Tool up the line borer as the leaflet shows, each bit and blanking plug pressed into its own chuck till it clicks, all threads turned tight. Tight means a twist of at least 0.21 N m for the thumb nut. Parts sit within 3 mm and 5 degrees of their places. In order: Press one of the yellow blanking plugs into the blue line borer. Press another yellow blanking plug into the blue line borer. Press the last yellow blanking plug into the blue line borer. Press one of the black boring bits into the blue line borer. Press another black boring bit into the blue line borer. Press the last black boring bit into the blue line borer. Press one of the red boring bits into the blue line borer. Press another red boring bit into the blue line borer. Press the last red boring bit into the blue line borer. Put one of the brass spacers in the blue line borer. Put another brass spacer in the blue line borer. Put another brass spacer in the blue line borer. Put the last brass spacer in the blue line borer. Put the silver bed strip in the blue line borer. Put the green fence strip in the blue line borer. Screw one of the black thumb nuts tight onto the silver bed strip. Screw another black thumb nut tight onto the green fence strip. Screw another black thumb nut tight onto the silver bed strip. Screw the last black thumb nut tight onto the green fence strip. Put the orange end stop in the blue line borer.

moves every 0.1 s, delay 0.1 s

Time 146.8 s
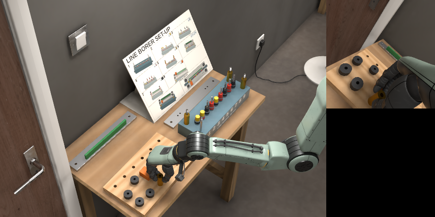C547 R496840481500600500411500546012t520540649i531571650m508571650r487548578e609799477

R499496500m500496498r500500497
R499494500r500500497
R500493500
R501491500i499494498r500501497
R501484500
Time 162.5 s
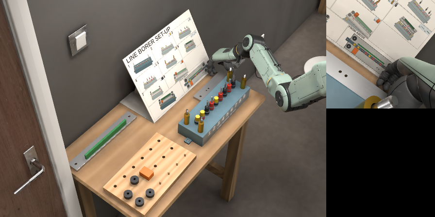C547 R559852625500600500421500561057t520518649i531594650m508594650r487548579e610785529

R501501499t500502500i500499500m500498500
R501502499t500505500i500495500m500495500
R501502499t500505500
Rt500505500i500496500m500495500
Rt500504500i500496500m500495500
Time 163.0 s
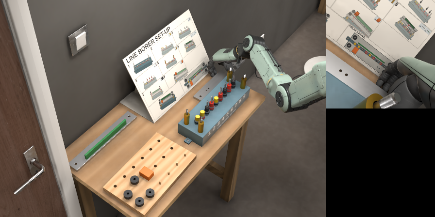C547 R560852625500600500421500561050t520521649i531590650m508590650r487548579e610785528

Rt500505500i500496500m501500500
Rt500501500i500501500m500501500
Rt500510498i500497499m500495498r500500499
Rt501521496i499491498m499489497r500500497
Rt502528493i499486497m499485496r500500496
R500500500r500500496
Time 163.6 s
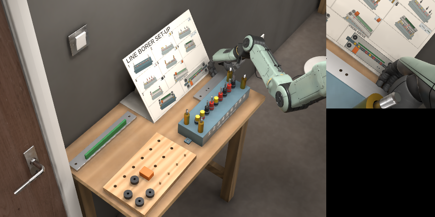C547 R560852625500600500421500561045t519524649i531588649m508588650r487548577e610785528

R500498500500500500500t502528493i499486498m500486496r500500497
R500496500r500500497
R500492500r500501497
R500486500
R500479500r500501497
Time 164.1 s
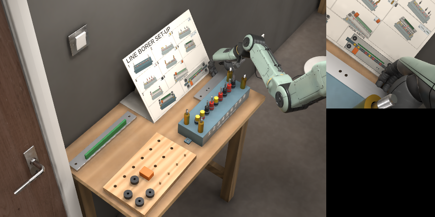C547 R560851625500600500421500561044t519524649i531587650m508588650r487549572e610786528

R500469500
R499459500t503528493r500501497
R499453499
R500452496
R499454489i498486497r500502499
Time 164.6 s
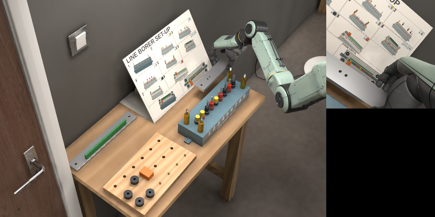C547 R560831625500600501421500561044t520524649i531587650m508588650r487550568e610786528

R498458481
R498466470
R498474462
R497485456
R496492454
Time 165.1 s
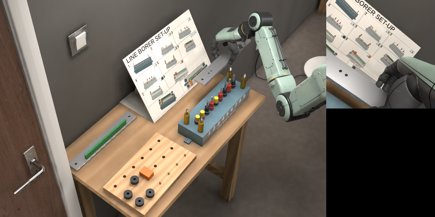C547 R559813610500600501421499561044t520524649i531587650m508587650r487552567e610789521

R497497453
R497499453
R497499452
R497499452
R497499456
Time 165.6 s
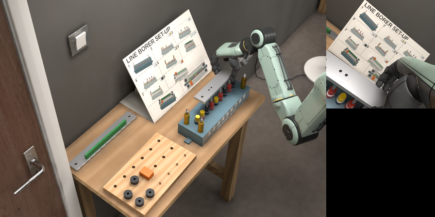C547 R558812584500600501421500561044t520524649i531587650m508587650r487552567e614796502

R497499461
R498502469
R498505477
R499508488
R500508496
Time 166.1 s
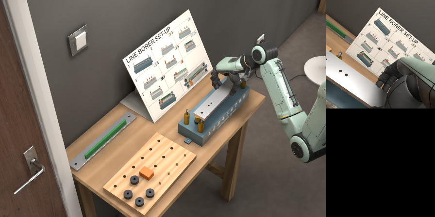C547 R557814567500600501421500561044t520524649i531587650m508587650r487552567e619799487

R500505499
R500500500
hold
hold
R500498501499500501500
R501498502498499501500
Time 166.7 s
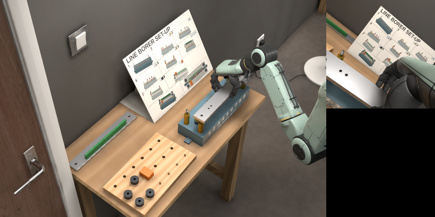C547 R557816566500600500421500561044t520524649i531587650m508587650r487552567e620799485

hold
R500498500
hold
hold
hold
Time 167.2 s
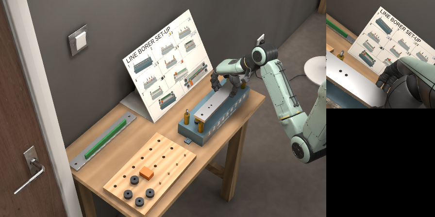C547 R557816567499600498420501560044t520524649i531587650m508587650r487552567e620799486

hold
R500500499500500501500
R500501498
R500502499
R500503500
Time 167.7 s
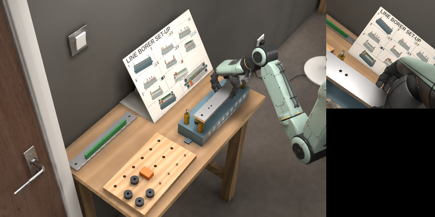C547 R557817566499600498420500560044t520524649i531587650m508587650r487552567e620799485

R500503500
R500503500
R501503500
R501503499
R500501499
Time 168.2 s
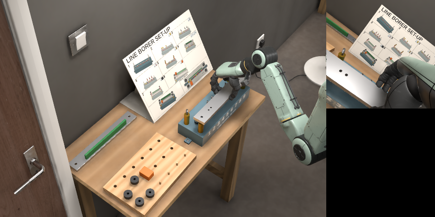C547 R557820566499600498420500560044t520524649i531587650m508587650r487552567e621800484

hold
R500499500
hold
hold
R500500500501501500500
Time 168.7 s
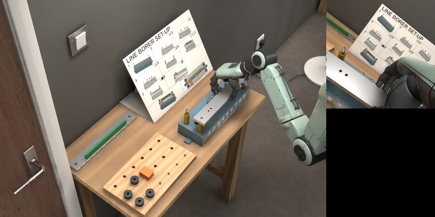C547 R557821566499600498420500560044t520524649i531587650m508587650r487552567e621800484

R500503500
R501503500
R501501501t501528493
R500500501
R499499500
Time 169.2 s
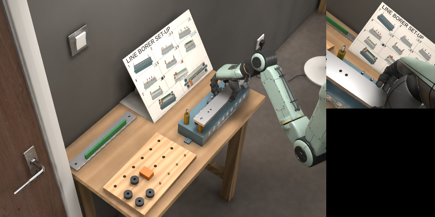C547 R557823567499600499421500561044t520524649i531587650m508587650r487552567e621800483

R499498499
R499498497
R501499498
R503499499
R503498501
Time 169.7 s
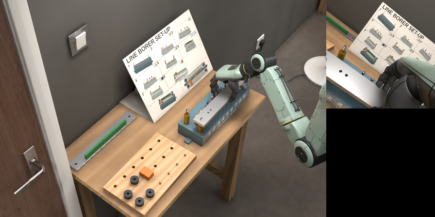C547 R557823566499600499421499561044t519524649i530587650m508587650r487552567e622800482

R501498503
R499499502
R497498501
R498498499
R499498497
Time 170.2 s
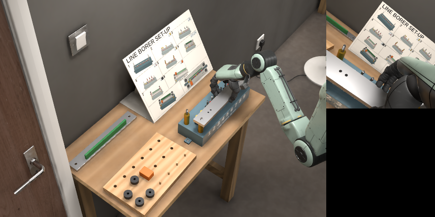C547 R557823567499600499421500561044t519524649i530587650m508587650r487552567e621800483

R501499497
R503499499
R502500500
R500502501
R500502501
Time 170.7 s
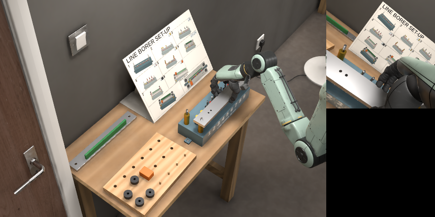C547 R557824566499600499421499561044t519524649i530587650m508587650r487552567e622800482

R500501501
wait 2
R500501500t501514497i499493498m500493498
R500500500t500499500i500499500m500499500
Ri500501500m500501500
Ri500501500
Rt500501500i500501500m500501500
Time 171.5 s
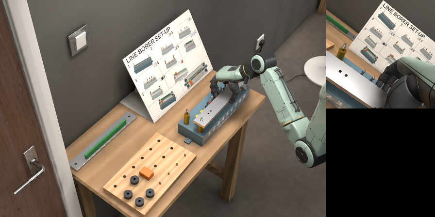C547 R557825567499600499421499561049t519521649i531589650m508589650r487552567e622800482

Rt500499500i500501500m500501500
Rt500496500i500505500m500505500r500500501
Rt500496500m500505500r500498505
Rt500501500i500499500m500499500r500496511
R499493499t500507500i500493500m500493500r500497511
R499481499t500510500i500490500m500490500
R491474498t500511500i500490500m500489500
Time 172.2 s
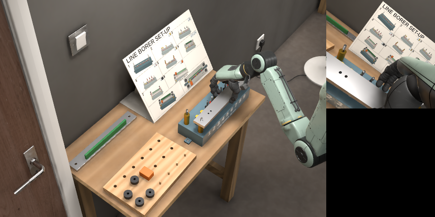C547 R557822566499600499421499561046t519523649i531588650m508588650r487548579e622800482

R479474494t500511500i500493500m500493500
R466482490501500501500t500505500i500494500m500494500
R455492487502500503500t500504500i500495500m500496500
R448498485503500503500t500502499i500498499m500498499
R447500484503500503500t501511498i499495499m500495498r500500497
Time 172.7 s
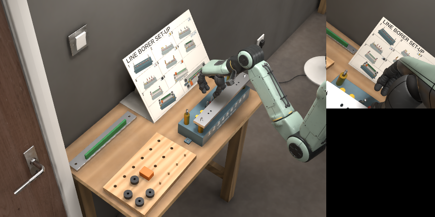C547 R540813561496600502421496561023t519534649i531577650m508577650r487548580e617799487

R448500484502500504500t500502500i500499500m500499500r500500499
R448500485502499504500t500503500i500498500m500498500
R447500485503500504500t499496501i501502501m500502501r500500502
R447500485503500504500r500500501
R448500485503500504500i500501500
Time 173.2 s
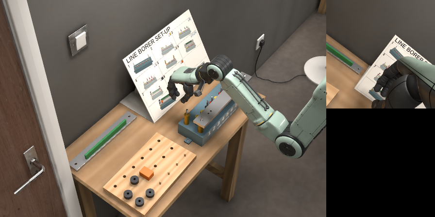C547 R510813552491599507421489561018t520538648i531575650m508575650r487548580e607798490

R448500485503500504500t500499500
R448500485502500504500
R448500485502500504500
R447501485503500504500
R447501485503500503500
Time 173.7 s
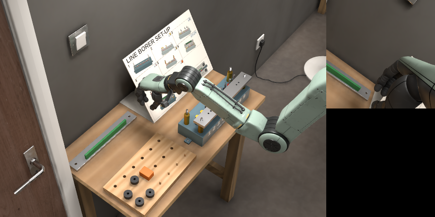C547 R481813544486598511422482560020t519536649i531575650m508576650r487548580e591793492

R448502485503500504500
R449506485503500505500
R453515486503500505500
R457524488503499504500
R465533490
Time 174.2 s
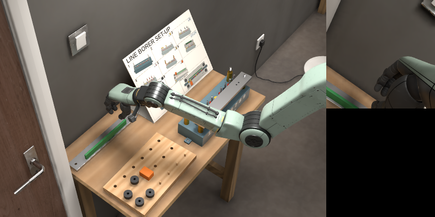C547 R453817535480597516424474559020t519536649i531576650m508576650r487548580e574786491

R476541493
R485546497
R493546499
R498541500
R500530500
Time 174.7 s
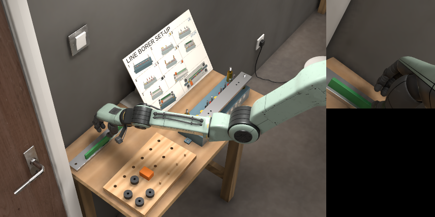C547 R442840532479596517424473559020t519536649i531576650m508576650r487548580e564779490

R501517501
R502508501
hold
hold
hold
R500501501t500503500i500498500m500497500
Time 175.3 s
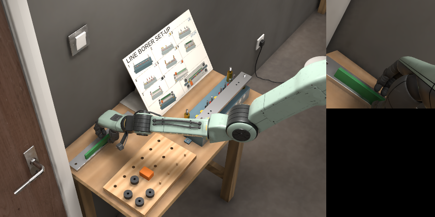C547 R443847532478596517424472558020t519536649i531576650m508576650r487548580e562778491

R501502501t500505500i500496500m500495500
Ri500495500m500495500
Rt500504500i500495500m500495500
Rt500504500i500495500m500495500
Rt500504500i500495500m500494500
